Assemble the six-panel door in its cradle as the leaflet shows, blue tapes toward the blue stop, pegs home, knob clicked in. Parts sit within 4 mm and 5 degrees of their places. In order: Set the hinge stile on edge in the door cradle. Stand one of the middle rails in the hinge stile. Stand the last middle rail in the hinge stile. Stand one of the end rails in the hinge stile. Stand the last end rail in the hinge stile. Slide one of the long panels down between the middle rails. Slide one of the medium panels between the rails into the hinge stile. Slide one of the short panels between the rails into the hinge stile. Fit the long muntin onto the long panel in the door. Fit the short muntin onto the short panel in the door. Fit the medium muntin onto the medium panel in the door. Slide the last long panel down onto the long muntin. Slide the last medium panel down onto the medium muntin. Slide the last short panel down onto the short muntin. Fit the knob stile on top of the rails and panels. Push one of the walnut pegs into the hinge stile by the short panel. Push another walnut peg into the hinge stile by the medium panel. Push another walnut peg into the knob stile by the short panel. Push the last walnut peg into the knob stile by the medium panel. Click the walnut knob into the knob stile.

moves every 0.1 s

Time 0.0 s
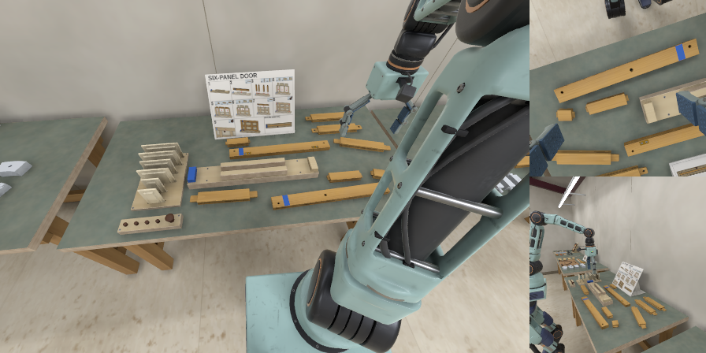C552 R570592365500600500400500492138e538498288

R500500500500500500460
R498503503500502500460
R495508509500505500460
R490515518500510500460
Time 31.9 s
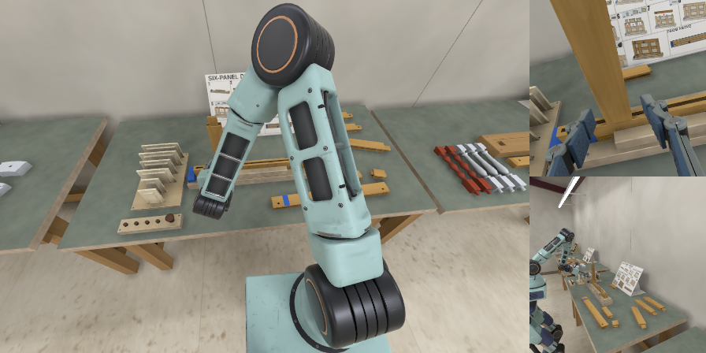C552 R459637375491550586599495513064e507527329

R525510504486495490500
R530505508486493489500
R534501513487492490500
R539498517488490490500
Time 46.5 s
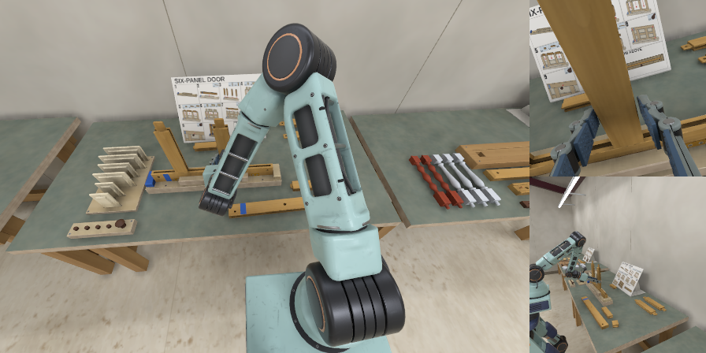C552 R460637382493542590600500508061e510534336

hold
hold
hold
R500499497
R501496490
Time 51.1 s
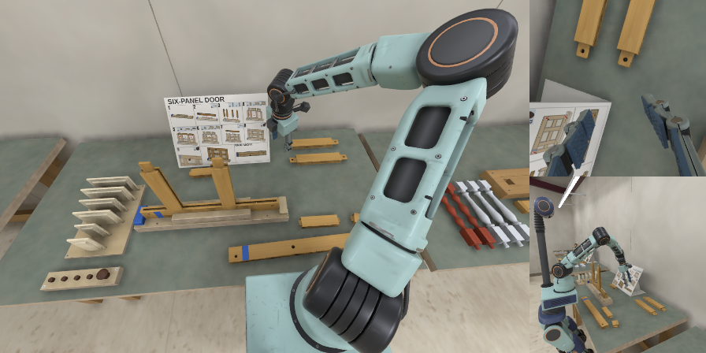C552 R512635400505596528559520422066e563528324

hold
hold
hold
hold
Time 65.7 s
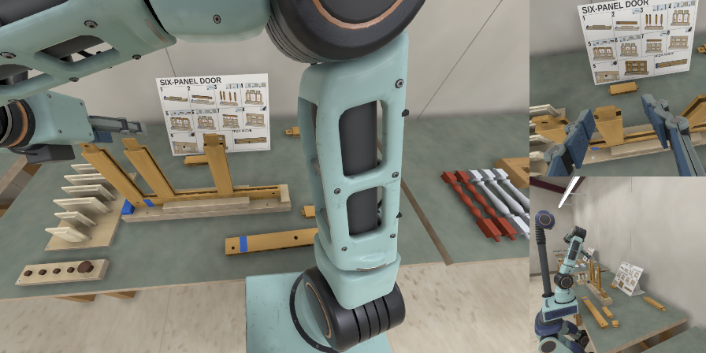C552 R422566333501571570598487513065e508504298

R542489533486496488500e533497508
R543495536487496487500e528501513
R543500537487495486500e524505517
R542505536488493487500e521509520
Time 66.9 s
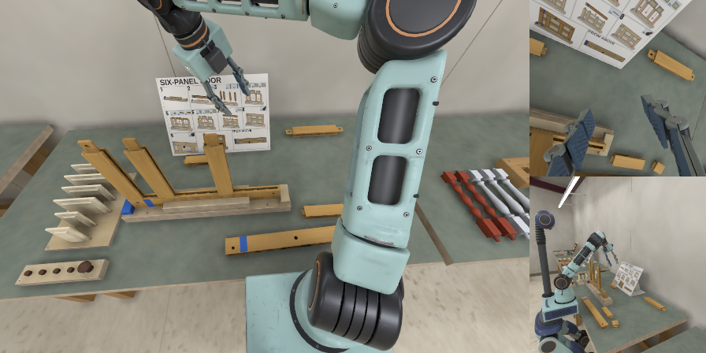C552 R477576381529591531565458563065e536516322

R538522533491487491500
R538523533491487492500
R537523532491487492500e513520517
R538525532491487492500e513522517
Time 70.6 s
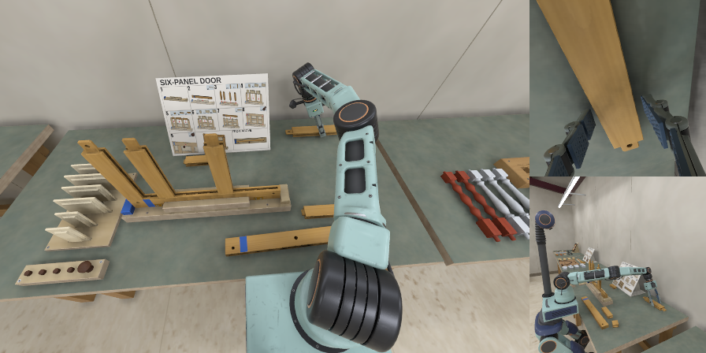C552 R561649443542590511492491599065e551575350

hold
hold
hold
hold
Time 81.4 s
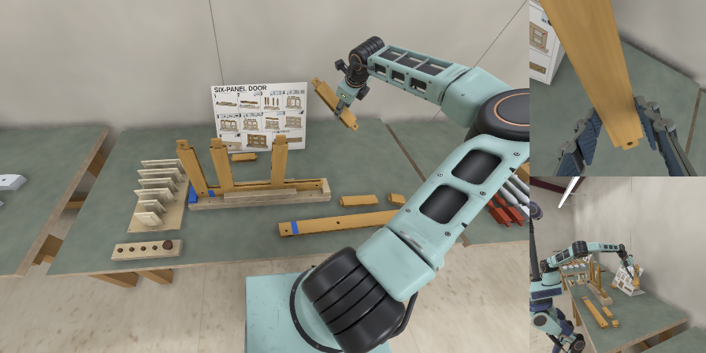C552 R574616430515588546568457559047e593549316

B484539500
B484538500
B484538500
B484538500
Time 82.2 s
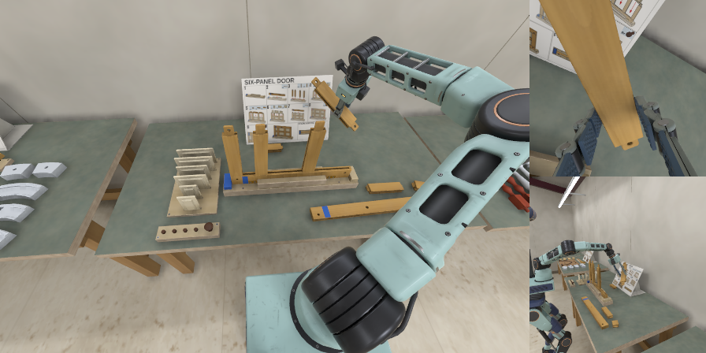C552 R574616430515588546568457559047e592549316

B488529500
B489527500
B490524500
B491521501
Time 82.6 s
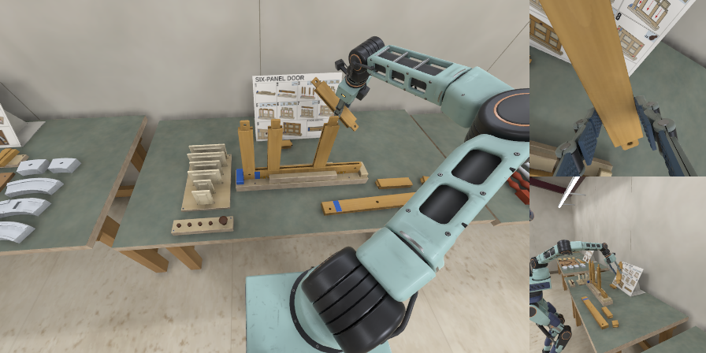C552 R574616430515588546568457559047e592549315

B492518501
B493515500
B495513499
B496510500
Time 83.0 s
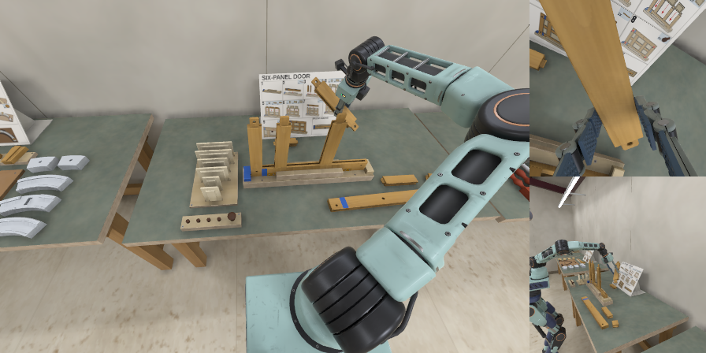C552 R574616430515588546568457559047e593549316

B498506500
hold
hold
hold
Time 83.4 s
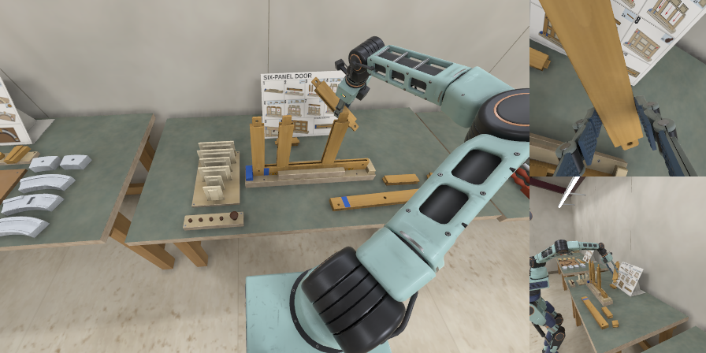C552 R574616430515588546568457559047e592549316

hold
R504495498502502502500
R510491496504504504500
R516487492508507506500
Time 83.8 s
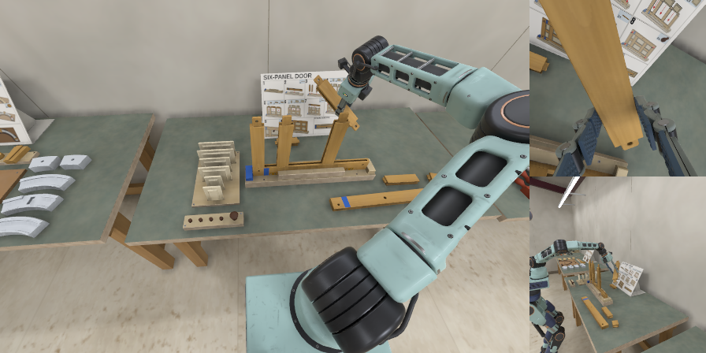C552 R575615430514587547570457557047e594548313

R519485489510510509500
R519487486511511510500
R517491485511510511500
R515495484512510511500
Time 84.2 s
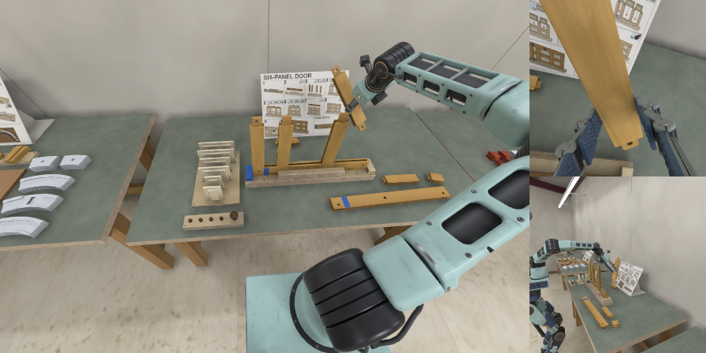C552 R584609424510580560584461538047e602546299

R514498483511510511500
R513501482511509511500e516509465
R512503480512509511500e516513463
R511506478512508511500e515515461
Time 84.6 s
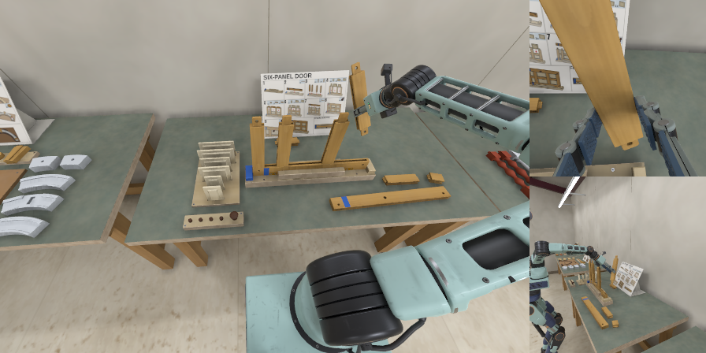C552 R589609417508571570593470521047e609549283

R511508476512508511500e515520459
R511510474512508511500e516532458
R511513471512507512500e516546453
R512516468513506512500e512557449
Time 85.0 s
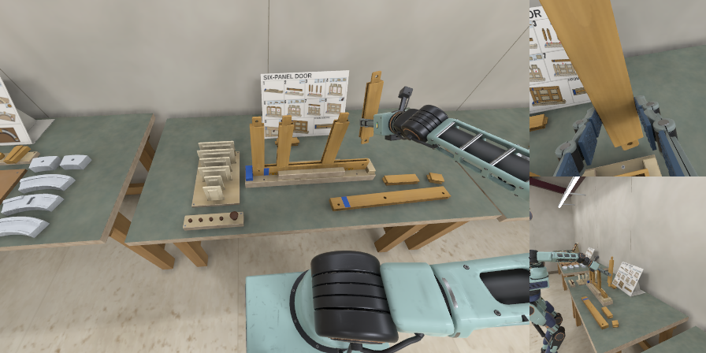C552 R594614404505556582599486503047e616564263

R513518467513506510500
R510518471511505508500
R508518478507503506500
R504518488503501503500
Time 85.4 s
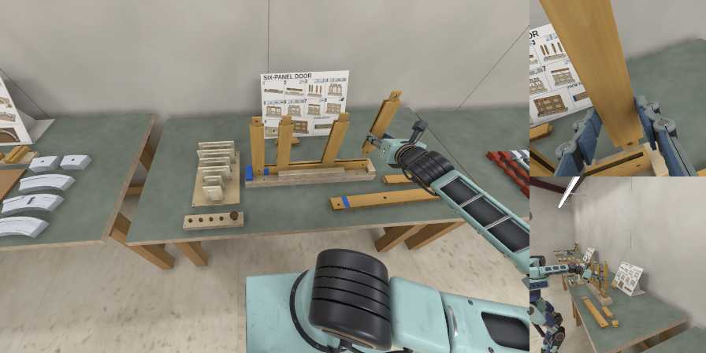C552 R599622392505543590600499495047e616588244

R502516496
R500510500500500500500
hold
hold
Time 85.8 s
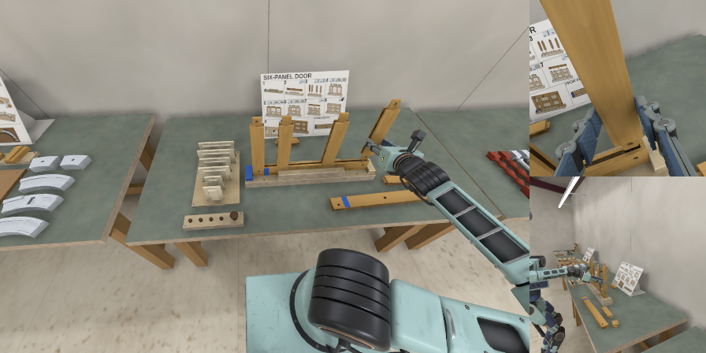C552 R599627391505542590600500495047e616592242

hold
hold
R500501501
R501503501
R501504501
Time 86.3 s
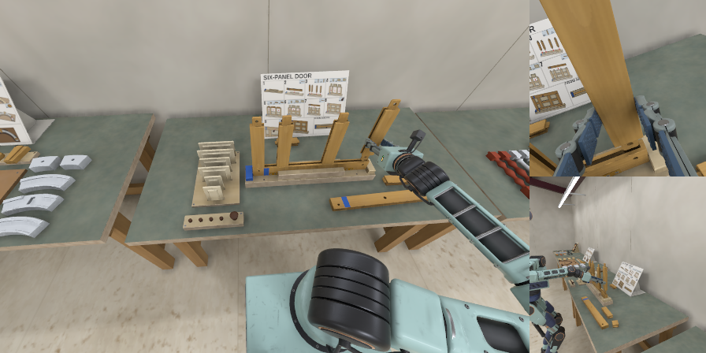C552 R600628391505543590600500495047e616592243

R500504500
R499505500
R500506499
R500506499
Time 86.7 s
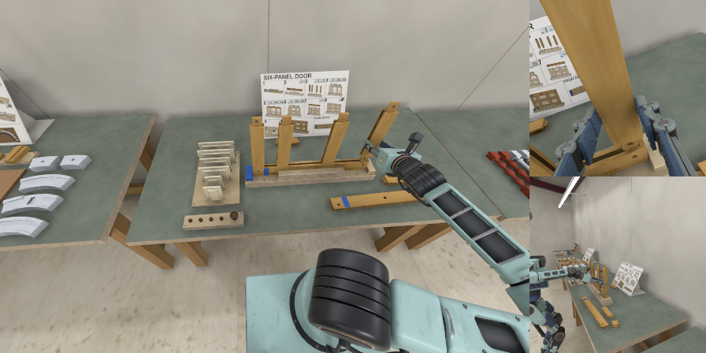C552 R600630391505542590600500495047e616594243

R500505500
R500505500
R500505500
R500505500
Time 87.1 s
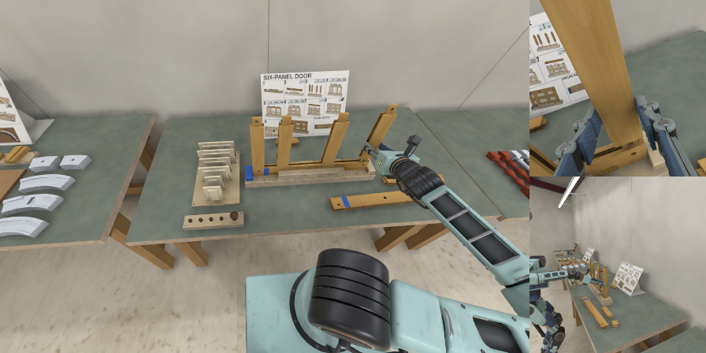C552 R600632391505542590600500495047e616596243

R500505500
R500505500
R500505500
R500505500
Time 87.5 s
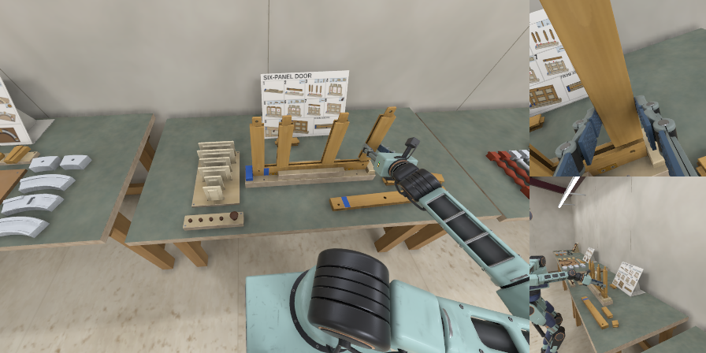C552 R600635391505542590600500495047e615598243

R500506500
R500506500
R500505500
hold
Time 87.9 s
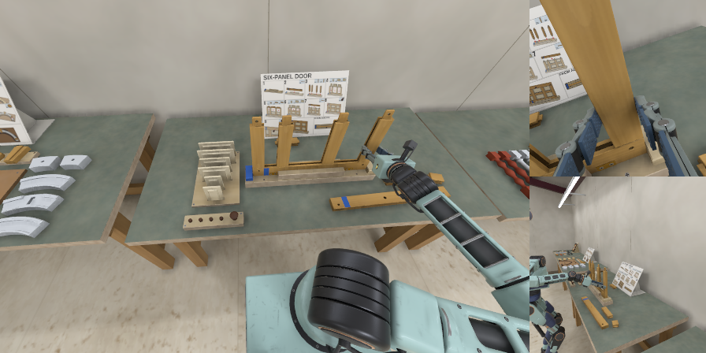C552 R600637391505542590600500495047e615601243

hold
R500501500500500500516
hold
hold
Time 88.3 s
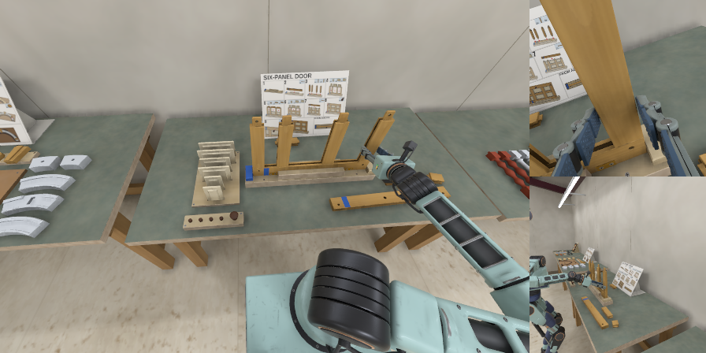C552 R600637391505542591600500495056e615601242

hold
hold
hold
R500498495
R499494488
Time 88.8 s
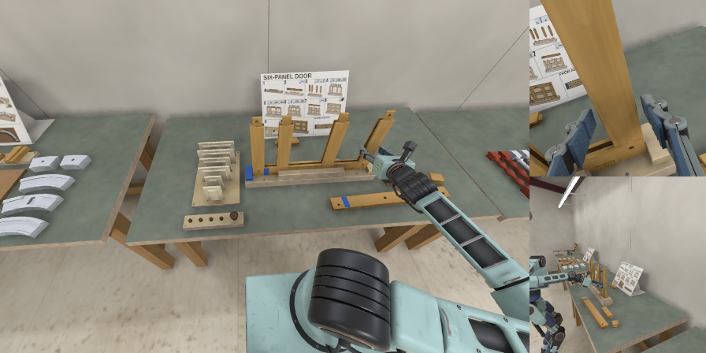C552 R600637390505542591600500495063e615601242

R498489480e496490480
R495484475499501501500e495484476
R489475477497502502462e497475483
R481465484495502504500
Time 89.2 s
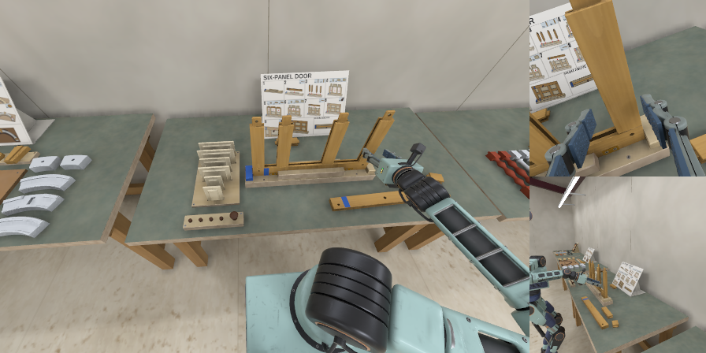C552 R597630381506544590600501493063e613594233

R474459490493503505500
R470458493491504506500
R466457495491505507500e501445521
R465458498491505508500e498448524
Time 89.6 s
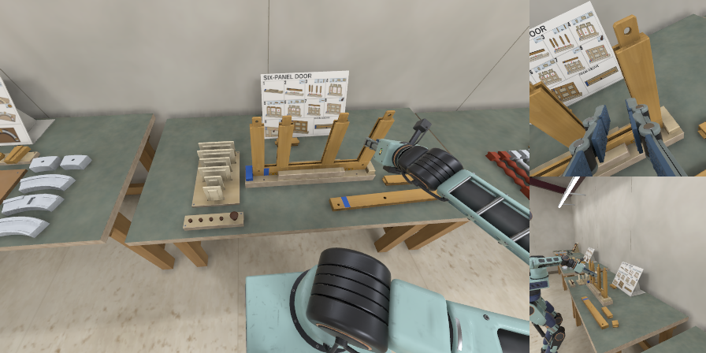C552 R585612377507555583599509486025e614571238

R463459501490505509500e496448528
R460461503490506509500e492449535
R458465506490507509500e490453540
R456468509490507510500
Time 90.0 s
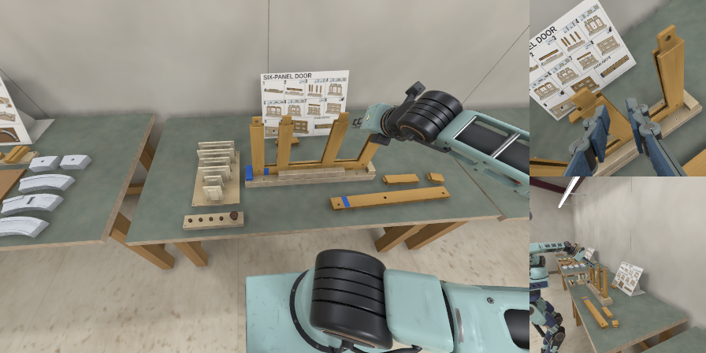C552 R568595378507568573595518475025e611549252

R454472512489508510500
R452475514489509511500
R450479516489509511500
R451485518490510510500
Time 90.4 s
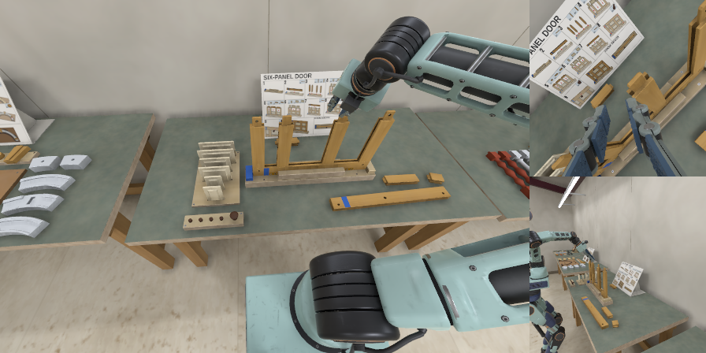C552 R547584384504580560587527458025e601532274

R451490520490511510500e469477552
R450494521490511510500
R450499522490511510500
R449504522491512509500
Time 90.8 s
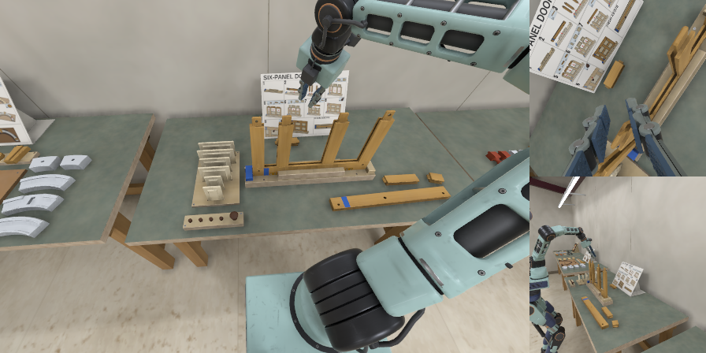C552 R525581393501589546574531440025e585523296

R450509521492512508500e463497547
R452513521492512507500e464504546
R453517520492512506500e463509544
R452521519492512506500e462512542
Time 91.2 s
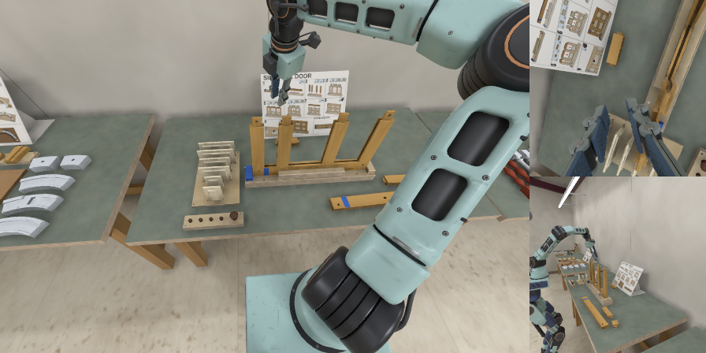C552 R504586402499594534557529423025e568524317

R454524517493512505500e462515538
R456527516494512504500e462519536
R456530513493512504500
R457533511493511503500
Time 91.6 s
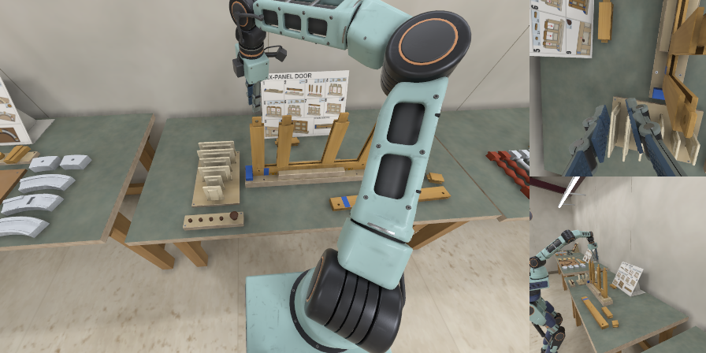C552 R484597408498597523540522411025e551532333

R458535509494511502500
R458537507494511502500
R461538504494510501500
R462541502494509501500
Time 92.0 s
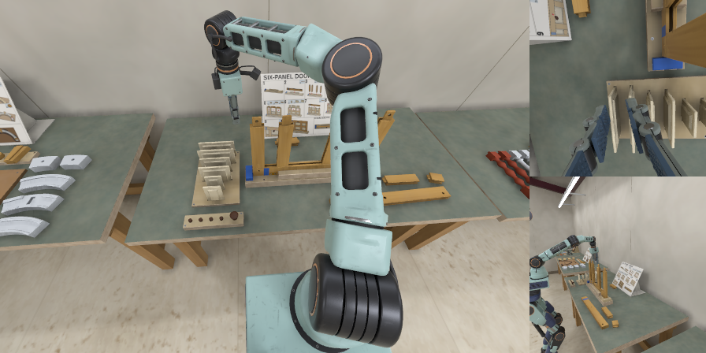C552 R469611411498599513526513404025e532543344

R463542500495508500500
R465542497495508500500
R467542494496507500500
R470541493497506500500
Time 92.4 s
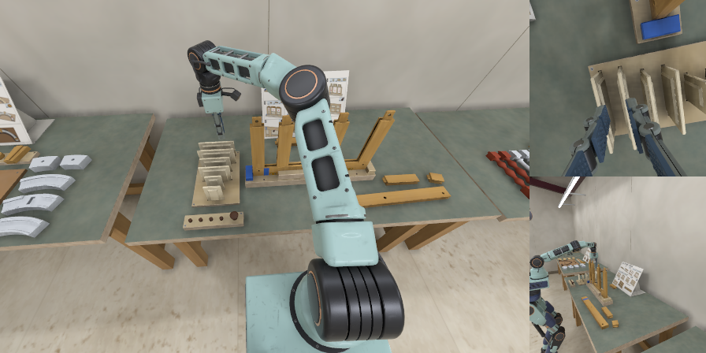C552 R451632410500600504512504401025e516557348

R476533494498504500500
R483523495499502500500
R491512497499501501500
R496504499
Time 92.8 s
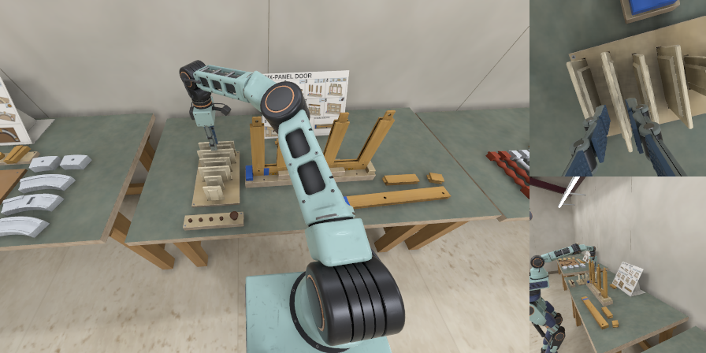C552 R443642408500600501508501400025e508564349

hold
hold
hold
R500506500e502506502
